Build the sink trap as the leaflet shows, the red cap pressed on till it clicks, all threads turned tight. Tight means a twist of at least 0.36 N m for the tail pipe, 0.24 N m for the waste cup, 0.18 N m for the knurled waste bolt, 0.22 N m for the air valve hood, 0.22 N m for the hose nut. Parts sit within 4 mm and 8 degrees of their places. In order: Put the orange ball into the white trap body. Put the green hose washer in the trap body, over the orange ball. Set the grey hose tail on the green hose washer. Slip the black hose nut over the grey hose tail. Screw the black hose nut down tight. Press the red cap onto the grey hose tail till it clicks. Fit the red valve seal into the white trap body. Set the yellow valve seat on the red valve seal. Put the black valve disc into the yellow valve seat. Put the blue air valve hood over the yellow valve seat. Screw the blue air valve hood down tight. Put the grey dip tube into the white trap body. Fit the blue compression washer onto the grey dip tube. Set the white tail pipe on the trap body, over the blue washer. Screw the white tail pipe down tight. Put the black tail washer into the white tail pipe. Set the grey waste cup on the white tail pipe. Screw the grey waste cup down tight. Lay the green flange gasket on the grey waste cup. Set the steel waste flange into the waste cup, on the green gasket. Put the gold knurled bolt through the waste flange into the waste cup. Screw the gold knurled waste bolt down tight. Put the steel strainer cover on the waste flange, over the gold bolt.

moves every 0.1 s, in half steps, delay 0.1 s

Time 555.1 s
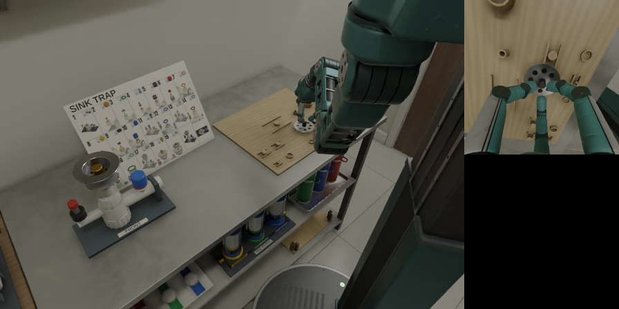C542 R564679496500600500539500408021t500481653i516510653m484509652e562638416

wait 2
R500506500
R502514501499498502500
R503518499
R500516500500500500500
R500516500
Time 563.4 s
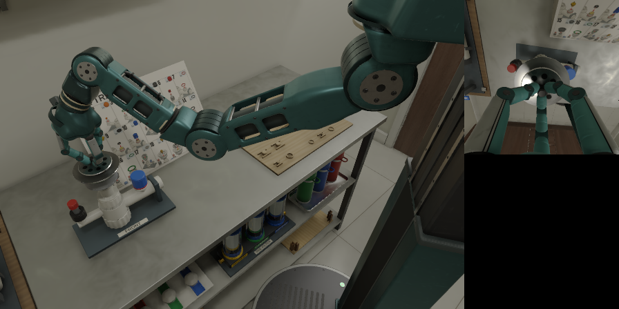C542 R412631391499600502596500529012t500487653i512507653m488507652e484609385

R500510500i492493495
R500508500i492493495
R500504500i492493495
Ri492493495
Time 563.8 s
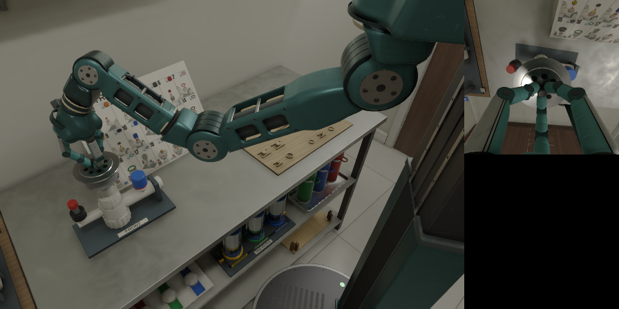C542 R412632391499600502596500529012t500487653i512507653m488507652e485609385

Ri492493495
Ri492493495
Ri492493495
Rt500505498i494495497m505497498
Rt500502499i498498499m502499499
Rt500499500i501500500m499500500
R500502500t500499500i501501500m499501500
Rt500498500i501501500m498501500
Rt500498500i502501500m498501500
Rt500497500i502501500m498501500
hold
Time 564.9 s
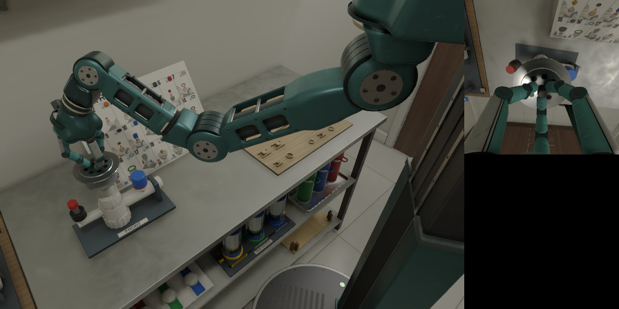C542 R412633391499600502596500529018t500483653i515509653m485509652e485610385

Ri501501499
hold
Rt500500499
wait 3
R502480501t500496500i502501500m497502500
R502460507t500491500i507504500m492505500
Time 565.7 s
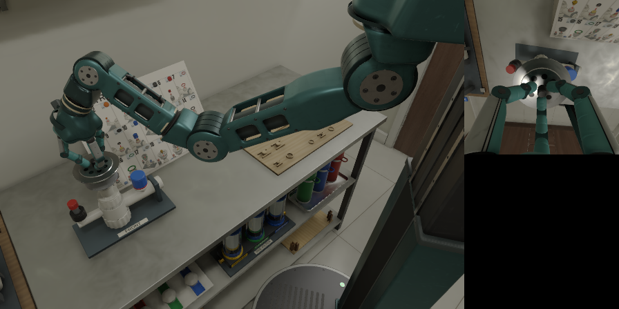C542 R412632391499600502596500529021t500482652i516509652m484509652e485610385

R507452530500506500500t500486500i512507500m488507500
R512458557498512499500t500484500i515509500m485509500
R513462580498516499500
R511466592498518499500
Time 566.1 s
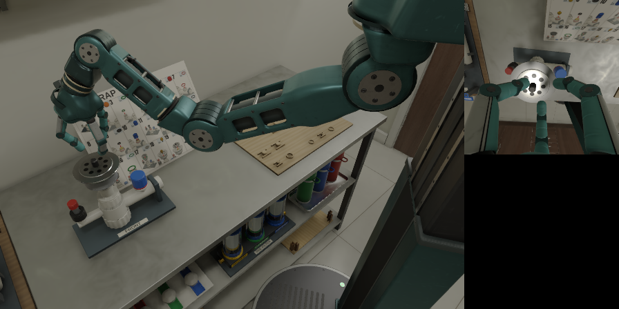C542 R414623399499600502597501524052t500465652i529517652m471517652e483605389

R507472593498518499500
R505478584498516499500
R507482568500512500500
R509484554500510500500
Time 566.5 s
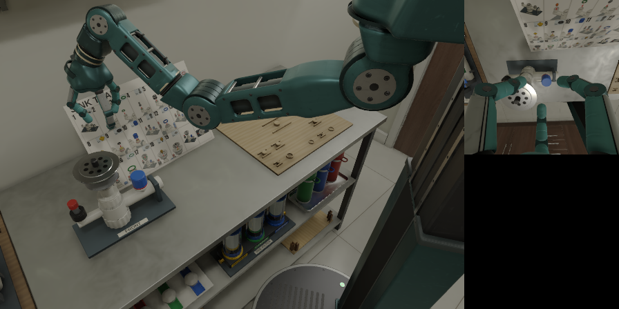C542 R416617418500600500599500511060t500462652i533519652m467519652e483599399

R508488539500508500500
R504492527
R502496513500502500500
hold
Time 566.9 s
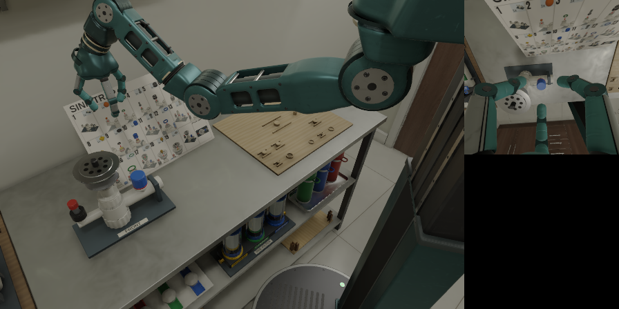C542 R417615426500600500600500507060t500462652i533519652m467519652e484595404

hold
hold
hold
hold
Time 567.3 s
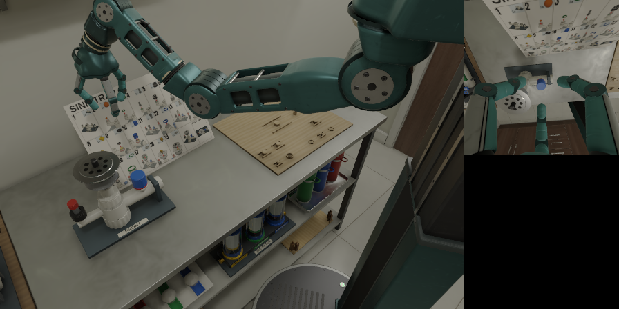C542 R417615426500600500600500506060t500462652i533519652m467519652e484595405

hold
hold
hold
hold
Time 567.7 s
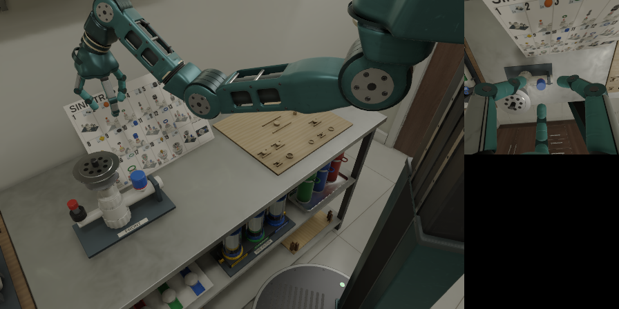C542 R417615426500600500600500506060t500462652i533519652m467519652e484595405

done
